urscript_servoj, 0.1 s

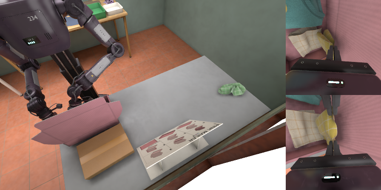R joints -20 -5 -5 111 -6 -55 93, 468 -130 125, 58 18 -79, 81 1 59, 3. L joints 28 30 -72 102 -10 -53 -7, 467 -32 135, 56 -32 -76, 81 0 59, 2. Torso joints 871. Base. Camera 935 215 885, -52 22 -83, 45 89 -4
servoj([-0.3488, -0.0879, -0.0925, 1.9289, -0.0978, -0.9515, 1.6222]) # right
rq_move(249) # right
servoj([0.4884, 0.5168, -1.2488, 1.7747, -0.1719, -0.9196, -0.1213]) # left
rq_move(250) # left
set_torso([0.871])
set_base([0.000, 0.000, 0.0000])

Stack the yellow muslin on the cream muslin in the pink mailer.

servoj([-0.3647, -0.0983, -0.0803, 1.9211, -0.1113, -0.9912, 1.6271]) # right
rq_move(255) # right
servoj([0.4473, 0.5062, -1.2091, 1.7655, -0.2516, -0.9231, -0.0808]) # left
rq_move(254) # left
